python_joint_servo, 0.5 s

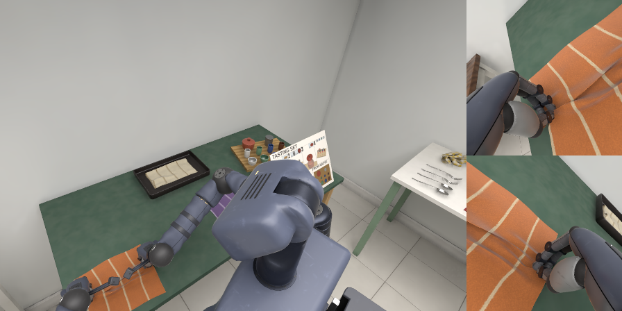R joints 78 9 -114 95 -145 78 -66, 512 23 823, 4 0 -100, 99 -15 4, 0, tips 16 46 121, 25 48 123, 6 53 125, -10 43 56, -22 42 51. L joints 47 53 -71 103 33 -50 48, 550 225 823, 3 -1 -100, -98 22 -3, 0, tips 18 -44 122, 26 -53 125, 7 -50 123, -10 -43 56, -22 -41 51. Torso joints 721. Base. Camera -37 272 1760, 49 -64 -59, -76 -65 7
right.servo_j([1.365, 0.152, -1.996, 1.664, -2.532, 1.361, -1.152])
right.gripper.move(0.000)
right.move_thumb(0.016, 0.046, 0.121)
right.move_index(0.025, 0.048, 0.123)
right.move_middle(0.006, 0.053, 0.125)
right.move_ring(-0.010, 0.043, 0.056)
right.move_little(-0.022, 0.042, 0.051)
left.servo_j([0.817, 0.928, -1.241, 1.798, 0.581, -0.871, 0.846])
left.gripper.move(0.000)
left.move_thumb(0.018, -0.044, 0.122)
left.move_index(0.026, -0.053, 0.125)
left.move_middle(0.007, -0.050, 0.123)
left.move_ring(-0.010, -0.043, 0.056)
left.move_little(-0.022, -0.041, 0.051)
torso.move(0.721)
base.move(0.000, 0.000, 0.000)

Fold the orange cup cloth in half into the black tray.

right.servo_j([1.394, 0.163, -1.980, 1.691, -2.507, 1.377, -1.164])
right.move_thumb(0.020, 0.074, 0.105)
right.move_index(0.019, 0.036, 0.117)
right.move_middle(0.004, 0.034, 0.115)
right.move_little(-0.022, 0.042, 0.052)
left.servo_j([0.840, 0.937, -1.229, 1.824, 0.611, -0.903, 0.834])
left.move_thumb(0.020, -0.075, 0.104)
left.move_index(0.019, -0.036, 0.117)
left.move_middle(0.004, -0.037, 0.115)
left.move_ring(-0.010, -0.043, 0.057)
left.move_little(-0.022, -0.041, 0.052)
